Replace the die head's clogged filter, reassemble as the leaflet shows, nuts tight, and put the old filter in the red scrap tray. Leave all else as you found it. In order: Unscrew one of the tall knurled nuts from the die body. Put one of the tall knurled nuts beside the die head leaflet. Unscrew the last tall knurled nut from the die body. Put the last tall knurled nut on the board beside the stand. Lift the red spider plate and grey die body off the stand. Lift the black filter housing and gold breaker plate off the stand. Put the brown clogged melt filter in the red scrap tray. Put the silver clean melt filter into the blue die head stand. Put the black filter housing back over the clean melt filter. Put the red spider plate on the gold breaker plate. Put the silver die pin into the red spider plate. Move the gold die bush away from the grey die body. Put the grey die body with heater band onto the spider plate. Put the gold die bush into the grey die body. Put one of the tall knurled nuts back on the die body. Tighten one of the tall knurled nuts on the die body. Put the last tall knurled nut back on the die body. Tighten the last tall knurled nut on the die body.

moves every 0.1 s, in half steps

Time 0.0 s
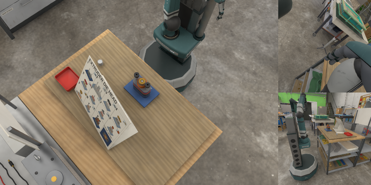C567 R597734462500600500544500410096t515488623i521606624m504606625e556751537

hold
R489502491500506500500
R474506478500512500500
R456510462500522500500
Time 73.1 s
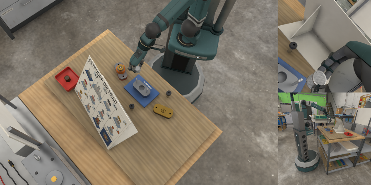C567 R502783402500600501426500433023t515524624i522564625m505561625e585708481

R537586429498482499500
R526596446498488499500
R517600462498492499500
R511584478
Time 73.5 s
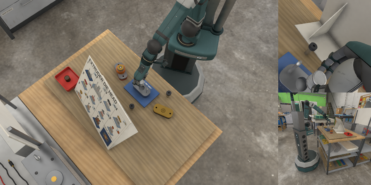C567 R506803392500600501432501427023t515524624i522564625m505561625e577708473

R508558488
R504530495
R501512498t503514497i498490497m500497499
hold
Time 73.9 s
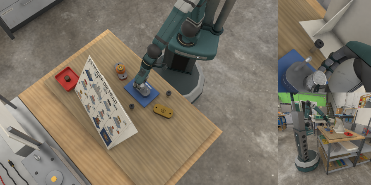C567 R506809391500600500432500427024t516524624i521564625m504561625e574709469

hold
R501506498t501514497
R501514498500498500500
R500516500
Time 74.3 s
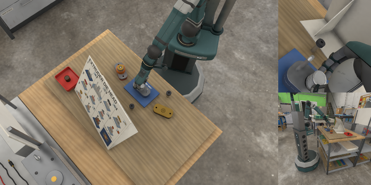C567 R507811391500600500432500426024t516524624i520564626m504561625e573709469

R500514500
R500508500
hold
hold
hold
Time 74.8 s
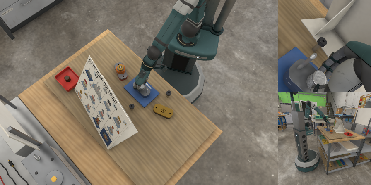C567 R507812391500600500432500426024t516524624i520564626m504561625e572709468

R500506500
R500514500
R500516500
R499512502
